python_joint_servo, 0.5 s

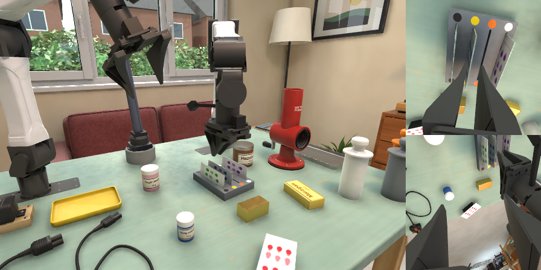R joints 50 -3 75 81 88 46, 228 -42 1030, 27 37 -89, -12 93 35, 75. L joints 35 11 99 71 91 35, 280 120 853, 0 1 -100, -1 100 1, 17. Camera 732 -219 1072, -80 52 -29, 55 84 -1
right.servo_j([0.873, -0.047, 1.309, 1.411, 1.540, 0.808])
right.gripper.move(0.075)
left.servo_j([0.603, 0.194, 1.723, 1.233, 1.581, 0.609])
left.gripper.move(0.017)

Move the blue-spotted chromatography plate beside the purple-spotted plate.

right.servo_j([0.881, -0.164, 1.335, 1.402, 1.544, 0.808])
left.servo_j([0.620, 0.213, 1.717, 1.223, 1.585, 0.628])
